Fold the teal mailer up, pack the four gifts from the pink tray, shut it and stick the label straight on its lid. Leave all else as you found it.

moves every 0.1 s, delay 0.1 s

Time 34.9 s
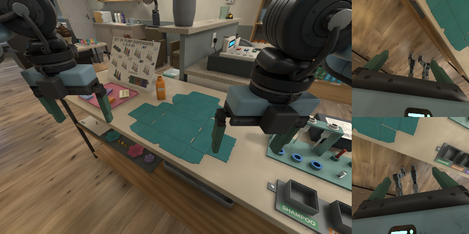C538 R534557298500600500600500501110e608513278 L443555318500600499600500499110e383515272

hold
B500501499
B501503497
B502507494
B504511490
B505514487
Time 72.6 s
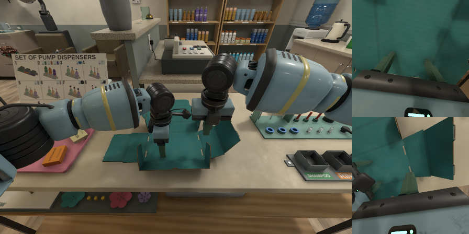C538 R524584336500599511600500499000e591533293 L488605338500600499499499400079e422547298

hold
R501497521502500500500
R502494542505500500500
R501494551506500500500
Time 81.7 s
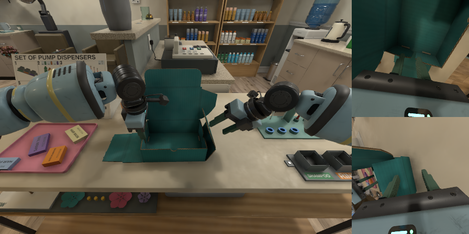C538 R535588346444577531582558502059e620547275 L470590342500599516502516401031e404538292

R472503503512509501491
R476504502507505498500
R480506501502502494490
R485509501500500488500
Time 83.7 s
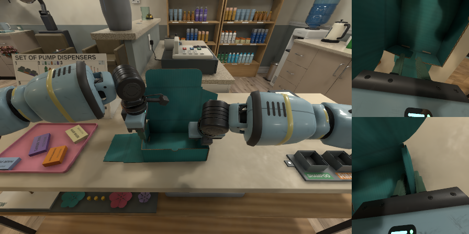C538 R522603347497587549600502503019e595541292 L470591341500599516502516401031e404539292

R506503501500501498490
R505503501499501498491
R502503501499500499494
R502503501500501499494
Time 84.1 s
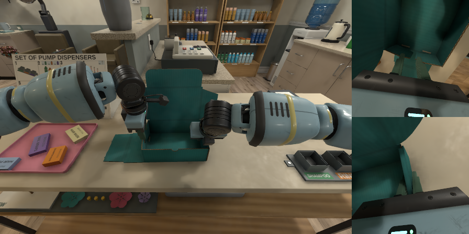C538 R524603347498587548600501503011e596541292 L470591341500599516502516401031e404539292

R502503501500501499495
R501503501500501499495
hold
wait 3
R501502502507501500504
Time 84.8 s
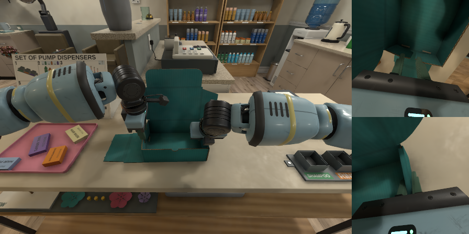C538 R524603347499587549600500503009e595541292 L470591341500599516502516401031e404539292

R501502503514501500500
R502505503512501500500
R502510502506501500500
R502513501
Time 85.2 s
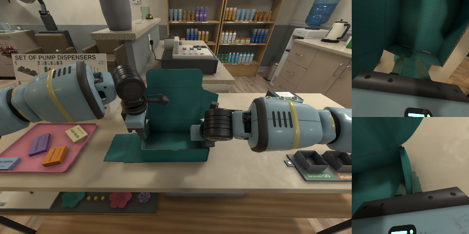C538 R524602348498581558600500503010e597542292 L470591342500599516502516401031e404539293

R502516501
R502517501
R502518501502500500510
R502519501
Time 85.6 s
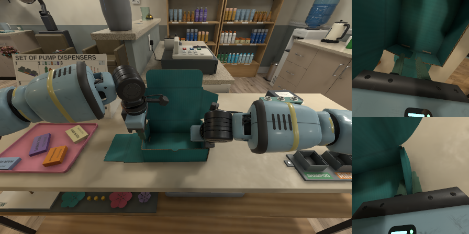C537 R524602348498581559600500503009e597543292 L470591342500599516502516401030e404539293

hold
R502517501
R502517501503500498500
R503518502504500492500
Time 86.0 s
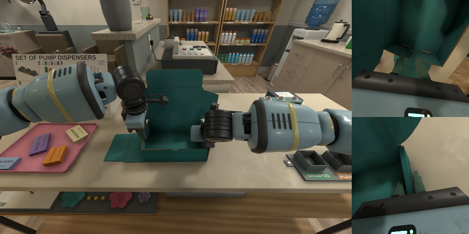C537 R524603348498582558600501503020e597543292 L470591342500599516502516401030e404539293

R504519502504500488500e484502507
R502519502504500491500
R500519501504500496500
R498520501504501504500
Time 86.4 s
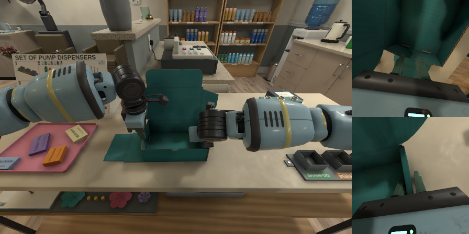C537 R525603348506581558599490504021e593541294 L470591342499599516502516401030e404539293

R497520501503502510493
R499520501503502507500
R501519502504501501495
hold
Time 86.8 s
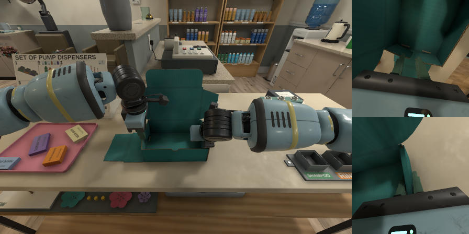C537 R524603348498582557600500503010e597542292 L470590342500599516502516401030e404539293

R501519502505501500497
hold
R501519502505500499497 L500505501
R501519502505500499497 L500498502
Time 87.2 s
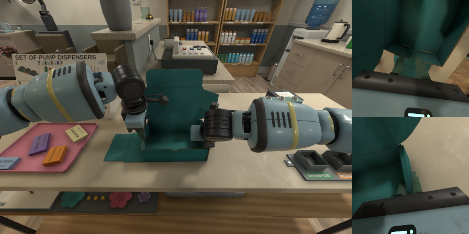C537 R524603348498582557600501502010e597542292 L470590342499599516502516401030e404539293

R501518502505500500497 L500490504499499500500
R501513502505500500497 L498484505499493499497
R500507502505500500497 L496483505499486499493
R500506502505500500497 L491486504499483499500
